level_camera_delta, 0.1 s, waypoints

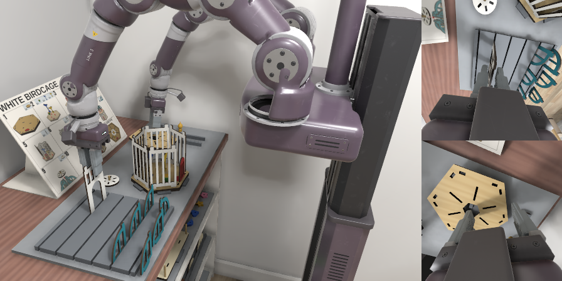R -191 570 1201, -13 99 -5, -26 2 97, 78. L -282 486 757, 3 100 -1, 96 -3 -27, 18. Base. Camera 625, 2 46 89, 100 -4 0

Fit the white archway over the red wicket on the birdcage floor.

R500501501500500500500 L499499500501499500482 B501499500
